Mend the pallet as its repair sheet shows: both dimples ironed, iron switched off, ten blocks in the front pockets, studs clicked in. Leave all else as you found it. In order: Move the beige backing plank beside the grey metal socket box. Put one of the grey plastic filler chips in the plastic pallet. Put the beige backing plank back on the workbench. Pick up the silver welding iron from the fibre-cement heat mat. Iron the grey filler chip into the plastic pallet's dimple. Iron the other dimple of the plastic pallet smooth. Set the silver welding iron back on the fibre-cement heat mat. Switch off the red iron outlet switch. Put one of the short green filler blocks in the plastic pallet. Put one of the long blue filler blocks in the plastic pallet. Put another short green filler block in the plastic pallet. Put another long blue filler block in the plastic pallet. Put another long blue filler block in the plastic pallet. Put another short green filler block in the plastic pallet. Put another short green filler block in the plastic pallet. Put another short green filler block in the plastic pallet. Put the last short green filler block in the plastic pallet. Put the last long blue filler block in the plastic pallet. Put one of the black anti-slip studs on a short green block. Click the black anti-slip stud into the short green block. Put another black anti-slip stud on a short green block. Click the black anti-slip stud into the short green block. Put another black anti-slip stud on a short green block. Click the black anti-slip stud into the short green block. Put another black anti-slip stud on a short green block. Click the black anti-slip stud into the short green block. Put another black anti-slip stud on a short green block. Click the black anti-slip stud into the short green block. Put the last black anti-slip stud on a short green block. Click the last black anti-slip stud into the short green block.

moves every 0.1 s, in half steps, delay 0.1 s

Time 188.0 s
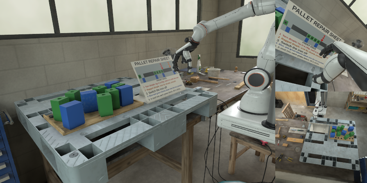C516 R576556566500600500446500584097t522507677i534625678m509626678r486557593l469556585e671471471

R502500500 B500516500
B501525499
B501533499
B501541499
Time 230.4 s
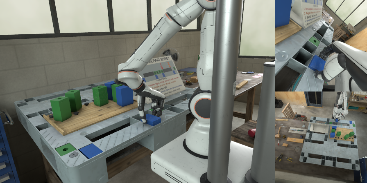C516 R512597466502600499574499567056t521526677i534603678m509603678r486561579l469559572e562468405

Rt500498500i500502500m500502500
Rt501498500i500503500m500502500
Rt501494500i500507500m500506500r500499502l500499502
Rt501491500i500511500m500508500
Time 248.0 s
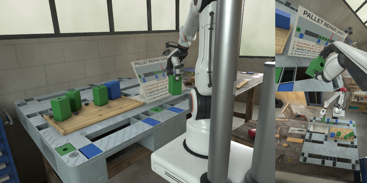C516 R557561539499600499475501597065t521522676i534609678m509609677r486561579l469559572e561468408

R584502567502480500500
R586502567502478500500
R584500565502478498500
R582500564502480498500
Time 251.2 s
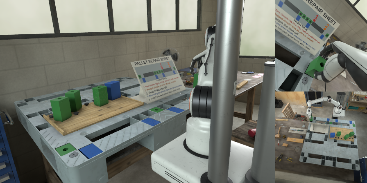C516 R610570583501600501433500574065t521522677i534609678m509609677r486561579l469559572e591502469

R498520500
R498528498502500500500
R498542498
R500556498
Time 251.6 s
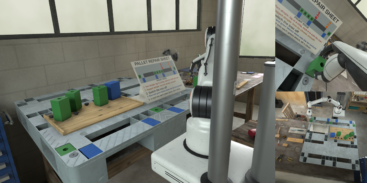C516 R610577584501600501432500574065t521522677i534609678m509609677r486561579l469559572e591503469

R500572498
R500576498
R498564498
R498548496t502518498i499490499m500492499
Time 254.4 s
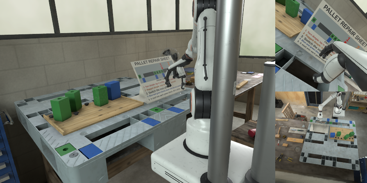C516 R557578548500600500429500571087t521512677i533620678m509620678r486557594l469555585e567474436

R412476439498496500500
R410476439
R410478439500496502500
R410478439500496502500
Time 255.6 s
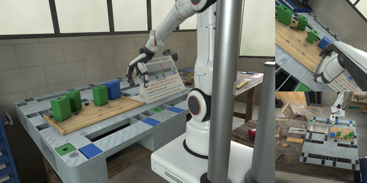C516 R493563520502600500425501566087t521512677i533620678m509620678r486557594l469555585e558468411

R395480523500496504500
R397480527
R397484527500498502500
R397490525500496504500
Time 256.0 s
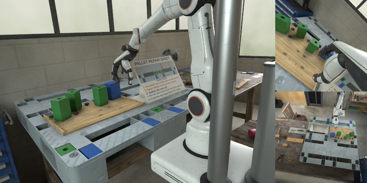C516 R473560525501600499424501564087t521512677i533620678m509620678r486557594l469555585e553470420

R395496527502496504500
R395498527
R395500527502498502500
R405502525
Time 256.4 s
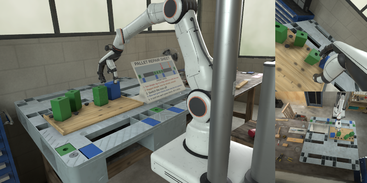C516 R449559530501600499422502563087t521512677i533620678m509620678r486557594l469555585e541474432

R431502518502498504500
R456500511
R478498509
R492498506
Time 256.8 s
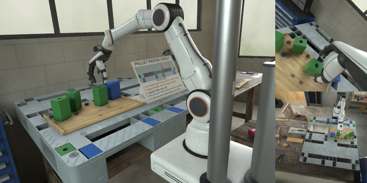C516 R435560534501600499421501562087t521512677i533620678m509620678r486557594l469555585e531480440

hold
R502498500
hold
hold
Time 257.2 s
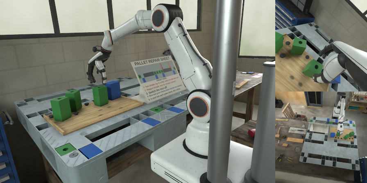C516 R434560534500600500421500562087t521512677i533620678m509620678r486557594l469555585e531481440

R502498500
hold
R504498502
hold
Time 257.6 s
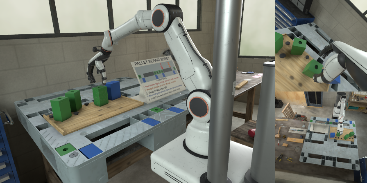C516 R434560535500600500421500562087t521512677i533620678m509620678r486557594l469555585e531481441

hold
hold
R504510500
R506524500
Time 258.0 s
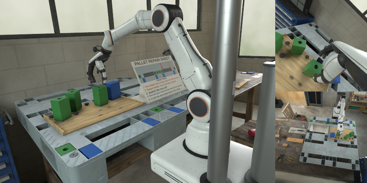C516 R434560535500600500421500562087t521512677i533620678m509620678r486557594l469555585e531481441

R506540500
R506544500t500503500i500498500m499497500
R504538500500502500500t500508500i500492500m499492500
R502522500t500512500i500488500m500488500
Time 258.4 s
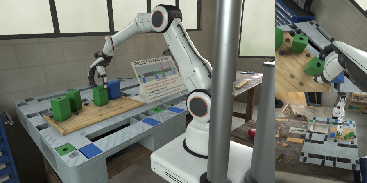C516 R435569535500600500421500562084t521514677i533619678m509619678r486557594l469555585e530482441

R502510498t500511500i500488500m500488500
Rt500510500i500488500m500488500
Rt500509500i500495500m500495500
Rt500496500i500495500m500499500
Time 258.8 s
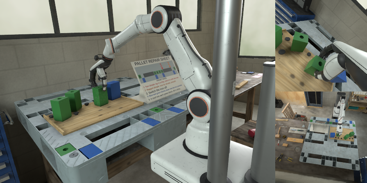C516 R435571535500600500422500562057t521526677i533604678m509604678r486557594l469555585e530482442

R502494500t501510498i500495499m500495498r500500498l501501498
R502480500t502523495i499489497m500488496r500500496l501501496
R506462498500498500500t503535492i498485496m500485495r500500496
R518444489500492500500t502532493r500500496l501501496
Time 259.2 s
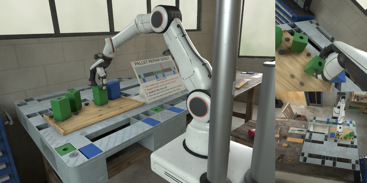C516 R435567535500600500422500562054t522527676i534603678m509603677r486557590l470556581e530481441

R531440481500484500500t502533493i498483497m499483496r500500496l501501496
R549458472500474500500t502532493r500501496
R561486466500468500500t502531493i499484497m499484496r500501496l500501497
R569502464498464500500t502529494i499485497m500486496r500501496l500501497
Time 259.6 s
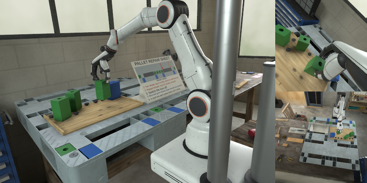C516 R444559530500600501412500548054t522527677i533602678m509602678r486557585l470557577e537477436

R569502462498462500500t502526494i499487497m500487496r500501496l500501497
R569502462498464500500t501524495i499488497m500488496r499501497l500501497
R569502460496464498500t501523496i499489498m499489497r499501497
R569502462496464498500t501522496r499502498l500501498
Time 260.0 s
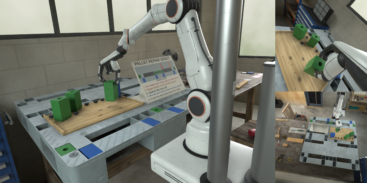C516 R457560523499600502403499525054t522527677i534602678m509602678r486558581l469559574e543474433

R567502462496464498500
R569502460496464498500r500502499
R569502462498464498500
R569502462498464498500t501521496i499490498m500490497
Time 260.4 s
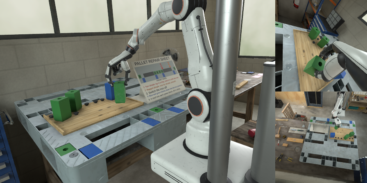C516 R471561515499600502400499499054t522527677i534602678m509602678r486560580l469560572e549472430

R567502462496464498500
R567502462496464498500
R569504462496464496500
R569504460496464496500
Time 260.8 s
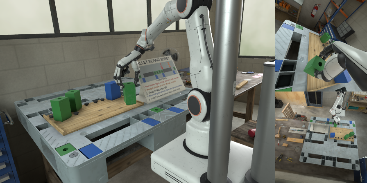C516 R485561507498600502404499472055t522526677i534602678m509602678r486561579l469560572e552471427

R567504460496464496500
R567502462496462496500
R567504462498464496500
R563510464498466496500
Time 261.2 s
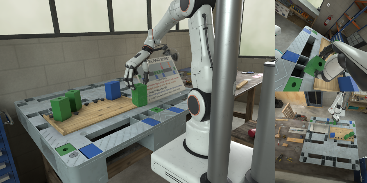C516 R501562498499600502417500445055t522526677i534602678m509602678r486561579l469560572e555470424

R557518466496470496500
R535522481496482496500
R514524494
R502518498
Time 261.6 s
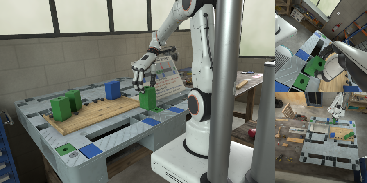C516 R509567493499600501425500433055t522526677i534602678m509602678r486561579l469560572e556470424

R500510498
R502502498498498498500
hold
R500498500500500500500
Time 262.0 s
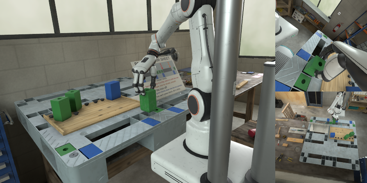C516 R509568493500600500426500433055t522526677i534602678m509602678r486561579l469560572e555470425

hold
hold
hold
hold
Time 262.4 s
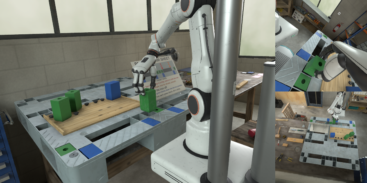C516 R509568493500600500426500433055t522526677i534602678m509602678r486561579l469560572e555470425

hold
R500498498
hold
hold
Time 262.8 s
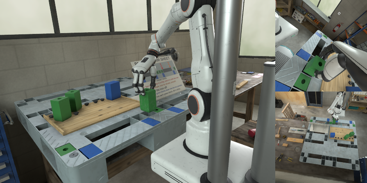C516 R509568493500600500426500433055t522526677i534602678m509602678r486561579l469560572e555470425

hold
R504510496502502504500
R504522494502502506500
R504528494
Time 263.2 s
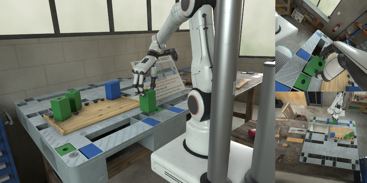C516 R509571493498600501425499434055t522526677i534602678m509602678r486561579l469560572e556470425

R502532496
R502544498
R500558498
R500570500
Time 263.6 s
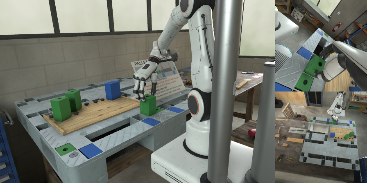C516 R509579492498600500425499434055t522526677i534602678m509602678r486561579l469560572e555471427

R502578498
R502568498
R502550498t502516498i499492499m500492498
R500528500t500505499i500497499m500497499
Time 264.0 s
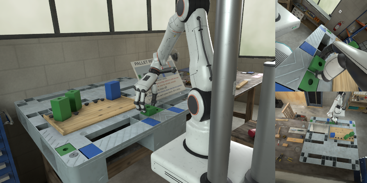C516 R509594492498600500425499434055t522526677i534602678m509602678r486561579l469560572e553473434

R502512500t500499500i500501500m500501500
hold
Rt500499500i500502500m500502500
Rt500498500i500502500m500502500
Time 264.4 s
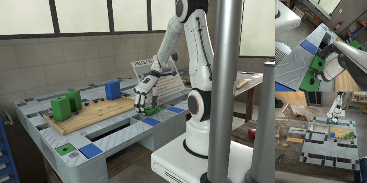C516 R509597492498600501425499434058t522525677i534604678m509604678r486561579l469560572e553474436

Rt500494500i500507500m500507500r500499502l500499502
Rt499491500i500509500m500509500r500496504
Rt499491500i500507500m500506500r500498508l501497507
Ri500503500r500499506l501498504
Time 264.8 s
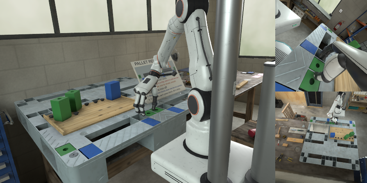C516 R509597492498600501425499434075t521517677i534613678m509613678r486557584l469558575e553474436

R496490500r500500504l501498507
R486470500500500498500t500499500r500500503l501499506
R464452505498504496500t500497500i500505500m500506500r500500503
R438446510498510498500i500507500m500507500r500500503
